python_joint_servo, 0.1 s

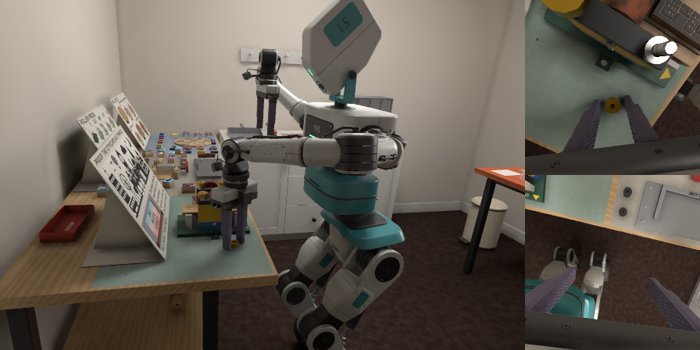R joints 138 57 -90 125 -44 106 -105, 261 -217 1082, 0 0 -100, 0 -100 0, 128. L joints 104 45 -108 99 99 -81 -5, 477 224 854, 0 0 -100, -83 -55 0, 42. Torso joints 283. Base. Camera 676 1054 1327, -30 -90 -31, -95 29 5
right.servo_j([2.405, 0.989, -1.570, 2.188, -0.771, 1.842, -1.825])
right.gripper.move(0.128)
left.servo_j([1.816, 0.779, -1.881, 1.726, 1.723, -1.412, -0.080])
left.gripper.move(0.042)
torso.move(0.283)
base.move(0.000, 0.000, 0.000)

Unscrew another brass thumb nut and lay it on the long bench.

right.servo_j([2.406, 0.990, -1.570, 2.189, -0.771, 1.842, -1.825])
left.servo_j([1.838, 0.781, -1.863, 1.725, 1.742, -1.444, -0.143])
